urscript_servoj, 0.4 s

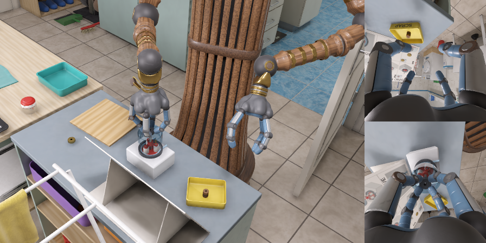R joints 23 20 -46 87 15 -101 -74, 642 -120 178, 0 0 -100, -15 99 0, 27, tips 0 -23 179, 24 0 179, 0 23 178, -23 0 179. L joints 75 50 -128 111 -1 -58 32, 620 223 190, 65 -3 -76, -59 62 -52, 99, tips 0 59 179, 60 0 179, 0 -60 179, -59 0 178. Torso joints 656. Camera 1584 241 1069, -74 -19 -64, -29 95 5
servoj([0.3988, 0.3525, -0.8102, 1.5208, 0.2584, -1.7616, -1.2950]) # right
rq_move(219) # right
set_thumb([0.000, -0.023, 0.179]) # right
set_index([0.024, 0.000, 0.179]) # right
set_middle([0.000, 0.023, 0.178]) # right
set_ring([-0.023, 0.000, 0.179]) # right
servoj([1.3167, 0.8643, -2.2411, 1.9429, -0.0135, -1.0150, 0.5599]) # left
rq_move(126) # left
set_thumb([0.000, 0.059, 0.179]) # left
set_index([0.060, 0.000, 0.179]) # left
set_middle([0.000, -0.060, 0.179]) # left
set_ring([-0.059, 0.000, 0.178]) # left
set_torso([0.656])

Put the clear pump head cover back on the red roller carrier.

servoj([0.3980, 0.3470, -0.8111, 1.5032, 0.2536, -1.7395, -1.2983]) # right
rq_move(238) # right
set_thumb([0.000, -0.012, 0.173]) # right
set_index([0.006, -0.001, 0.170]) # right
set_middle([0.001, 0.007, 0.169]) # right
set_ring([-0.006, 0.001, 0.170]) # right
